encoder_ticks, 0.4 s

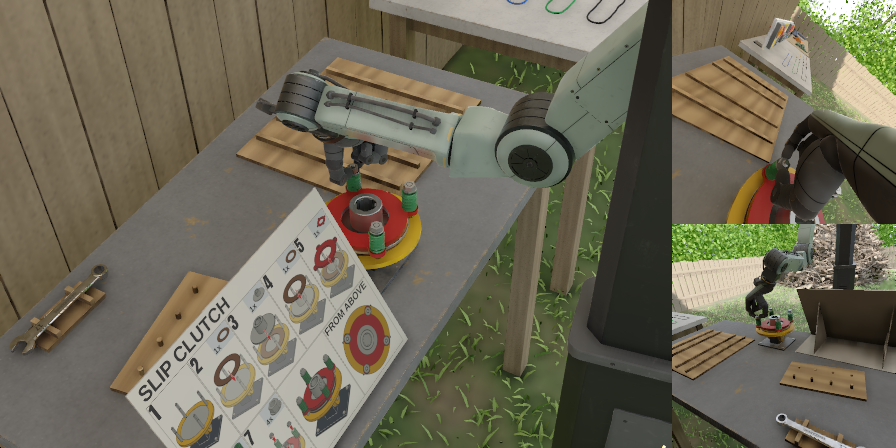R joints -88 28 66 -36 -103 102, 222 546 139, 0 0 -100, 95 -33 0, 8, tips 21 36 129, 25 72 131, 8 54 76, -13 51 67. Torso joints 833. Base. Camera -866 82 1149, 66 31 -69, 37 -93 -6
1046,2366,2794,1635,877,3206,8,21,36,129,25,72,131,8,54,76,-13,51,67,833,0,0,2048

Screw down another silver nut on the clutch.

1046,2368,2791,1635,877,3205,14,22,32,129,25,78,131,8,53,83,-13,50,74,833,0,0,2048
